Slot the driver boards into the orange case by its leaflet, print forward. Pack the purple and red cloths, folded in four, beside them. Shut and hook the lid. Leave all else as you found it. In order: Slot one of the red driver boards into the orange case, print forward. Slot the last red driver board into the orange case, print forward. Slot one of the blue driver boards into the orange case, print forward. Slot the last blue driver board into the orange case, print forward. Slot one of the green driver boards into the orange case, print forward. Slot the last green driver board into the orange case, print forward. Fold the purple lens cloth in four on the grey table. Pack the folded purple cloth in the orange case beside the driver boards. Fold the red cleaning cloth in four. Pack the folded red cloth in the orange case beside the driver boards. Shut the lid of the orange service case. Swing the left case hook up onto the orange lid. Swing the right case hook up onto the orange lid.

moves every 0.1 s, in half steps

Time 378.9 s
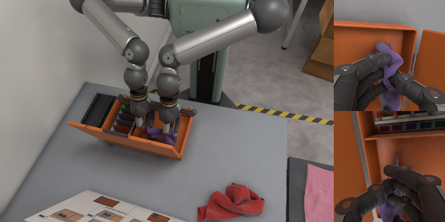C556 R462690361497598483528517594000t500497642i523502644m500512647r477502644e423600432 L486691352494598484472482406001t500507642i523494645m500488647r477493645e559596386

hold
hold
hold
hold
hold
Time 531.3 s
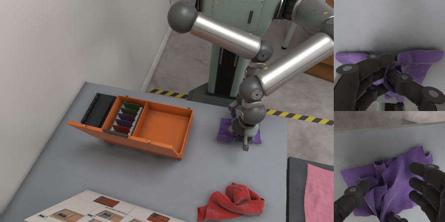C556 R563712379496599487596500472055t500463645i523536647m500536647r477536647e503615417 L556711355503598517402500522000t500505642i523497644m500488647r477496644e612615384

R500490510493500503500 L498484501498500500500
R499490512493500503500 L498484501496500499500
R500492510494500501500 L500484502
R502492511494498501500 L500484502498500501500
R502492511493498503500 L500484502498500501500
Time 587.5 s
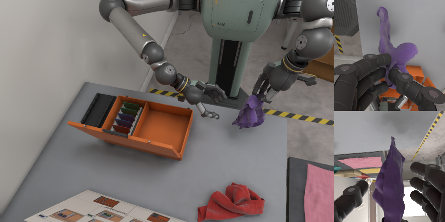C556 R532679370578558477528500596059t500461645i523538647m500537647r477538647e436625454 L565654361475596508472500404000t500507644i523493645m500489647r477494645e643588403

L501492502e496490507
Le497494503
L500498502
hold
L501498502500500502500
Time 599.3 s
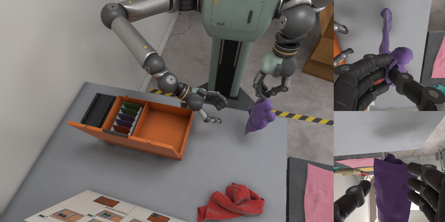C556 R535688370582553476528500596050t500465645i523533647m500533647r477533647e436632452 L567649360493599484591500458000t500507644i523493645m500489647r477494645e636578410

hold
hold
L501498502500498500500
L501498502500494500500
R504500501 L501498502500488500500e489496504
L501498502500482500500e486490509
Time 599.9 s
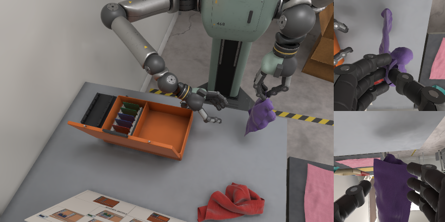C556 R535688370581553476528500596050t500465645i523533647m500533647r477533647e436632452 L567649360494599484593500463000t500507644i523493645m500489647r477494645e636578411

R503500503498500500500 L501498502502476500500e481488512
R503500503 L501498502502472500500
R506502501 L502498500502470500500
R506502499500500498500 L502498500502468500500
R504502501 L502498500502468500500e481492504
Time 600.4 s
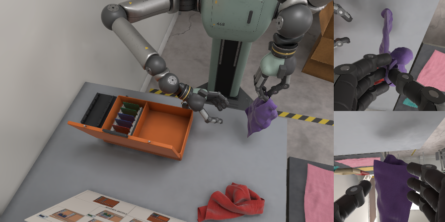C556 R536689369582552476528500596050t500465645i523533647m500533647r477533647e436633451 L567649360497599485599501488000t500507644i523493645m500489647r477494645e632577412

R503502503 L501496502500470500500e478486513
R503500503 L501496504500470500500
R505502503 L501496502502468500500
R506502499 L504498499502468500500
R506502499499500498500 L504500501502468500500e479494503
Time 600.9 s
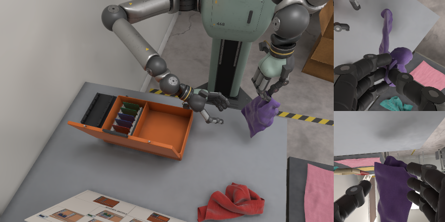C556 R537689370582552476528500596050t500465645i523533647m500533647r477533647e436633451 L568649359502599486598501518000t500507644i523493645m500489647r477494645e628575413

R504500501 L501498502502470500500e477488511
R503500503 L501496502502470500500
R503502503 L501496502502468500500
R506502501 L504498501502468500500
R506502499 L502498500502470500500e479498503
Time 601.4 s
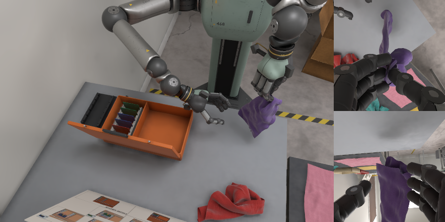C556 R538690369583551476528500596050t500465645i523533647m500533647r477533647e436634451 L568648359505599489589501546000t500507644i523493645m500489647r477494645e625574414

R506500501 L502498500502472500500e475492511
R503500503499500498500 L501496502500474500500
R503500503 L503498503500480500500
L504500501502486500500
L502500500502492500500
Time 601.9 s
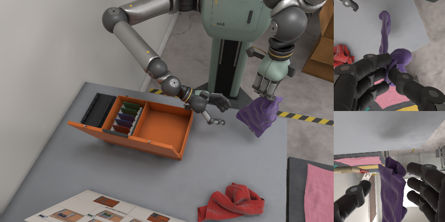C556 R539691369583550476528500596050t500465645i523533647m500533647r477533647e436635450 L568648359507599492577500564000t500507644i523493645m500489647r477494645e621573415

L501498502500496500500
hold
hold
hold
hold
hold
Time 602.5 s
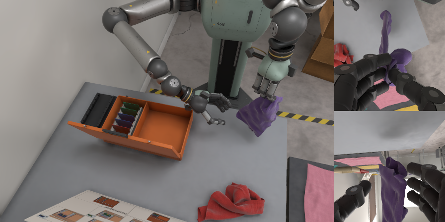C556 R539691369583550476528500596050t500465645i523533647m500533647r477533647e436635450 L568648359507599492576500565000t500507644i523493645m500489647r477494645e621573415

hold
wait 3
R505498503t500502500i500498500m500497499r500498500
R509496504i500499500m500498499r500499500
R515496506t500506499i500497499m500496499r500497499
R519494506500498498500t500502500i500498500m500499500r500498500
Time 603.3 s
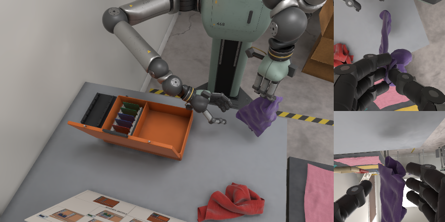C556 R540690370583550476528500596046t500467645i523531646m500531646r477531646e437635450 L568648359507599492576500565000t500507644i523493645m500489647r477494645e621573415

R521494507t500504500i500498500m500498500r500498500
R521496507499498498500t500500501i500500501m500500501r500500501
R523498507499498498500
R523498505499498498500
R522498503499498498500
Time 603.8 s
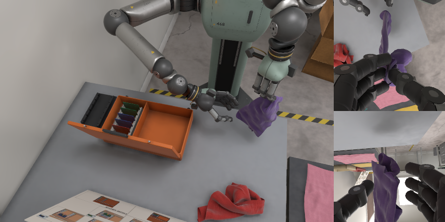C556 R546690371585548477526500597044t500469645i523530647m500530647r477530647e438636448 L568648359507599492576500565000t500507644i523493645m500489647r477494645e621573415

R522498501
R523498499
R521500499e512498484
R521504499e514498483
R519504498
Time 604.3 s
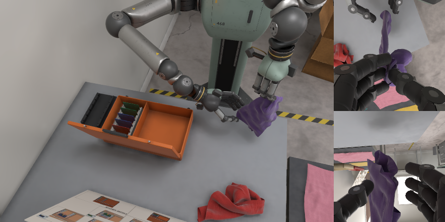C556 R551690371585547478525500597044t500469645i523530647m500530647r477530647e441636444 L568648359507599492576500565000t500507644i523493645m500489647r477494645e621573414

R515504497
R509502498
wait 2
R501498502
hold
R501498502500498500500t500502500i500497500m500497500r500497500
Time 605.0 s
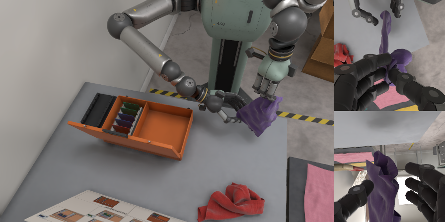C556 R553691370585547477526500597044t500469645i523530647m500530647r477530647e442637443 L568648359507599492576500565000t500507644i523493645m500489647r477494645e621573414

Rt500503499i500498499m500498499r500498499
Rt500507498i500496499m500496499r500496499
Rt500502500i500499500m500499500r500499500
Rt500504499i500498500m500497500r500497500
Rt500500501i500499500m500499500r500499500
Ri500499500
Rt500504499i500497499m500498499r500498499
Rt500501500i500499500m500499500r500499500
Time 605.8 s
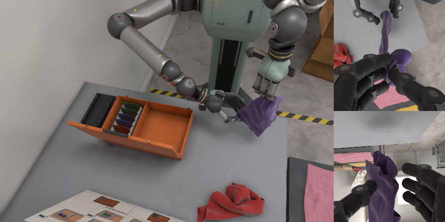C556 R554691370586547478525500597033t500474644i523526646m500525646r477526646e442637443 L568648359507599492576500565000t500507644i523493645m500489647r477494645e621573414

Rt500501500
Rt500505499i500498500m500498500r500498500
Rt500502500i500498500m500498500r500498500
Rt500502500i500496500m500496500r500496500
Rt500502500i500499500m500499500r500498500
Rt500500501r500500501
hold
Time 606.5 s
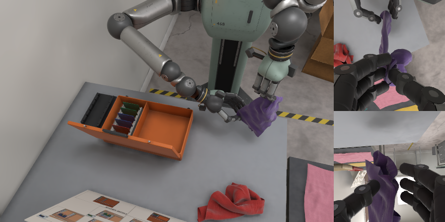C556 R554691370586547478525500597027t500477645i523523646m500522646r477523647e442637443 L568648359507599492576500565000t500507644i523493645m500489647r477494645e621573414

Rt500503500i500498500m500498500r500498500
Rt500501500i500499500m500499500
Rt500503500i500496500m500496500r500495499
Rt500501500i500501500m500501500r500499500
Rt500505499i500498500m500498500r500498500
Rt500501500i500499500m500499500
Ri500501500m500501500r500499500
Rt500505499i500498500m500498500r500497500
Rt500500501i500499500m500499500r500499500
Rt500502500i500496500m500496500r500496500
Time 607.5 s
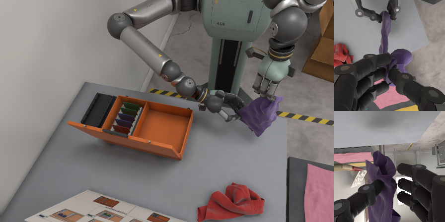C556 R554691370586547478525500597019t500482645i523520646m500519646r477518646e442637443 L568648359507599492576500565000t500507644i523493645m500489647r477494645e621573414

Ri500496500m500496500
Rt500501500i500496500
Rt500504499i500499500m500499500
Rt500509497i500497499m500497499r500496499
Rt500513495i500496498m500495498r500494498
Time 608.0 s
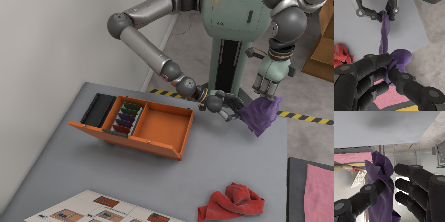C556 R554691370586547478525500597010t500487643i523515646m500515646r477513646e442637443 L568648359507599492576500565000t500507644i523493645m500489647r477494645e621573414

Ri500495498
Rt500508497i500496499m500496499r500496499
Ri500497500
Rm500497500r500498500
Rt500503500i500498500r500498500
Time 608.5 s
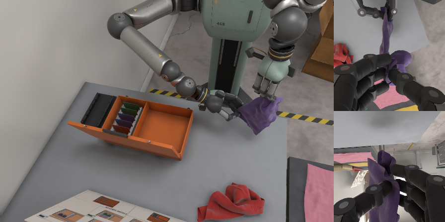C556 R554691370586547478525500597000t500495641i523510645m500512645r477508645e442637443 L568648359507599492576500565000t500507644i523493645m500489647r477494645e621573414

Rt500503499m500496499
Rt500504499i500498500m500495499r500498500
Ri500498500
Rt500504499r500498500
Rt500505498m500494498r500498499
Ri500499500
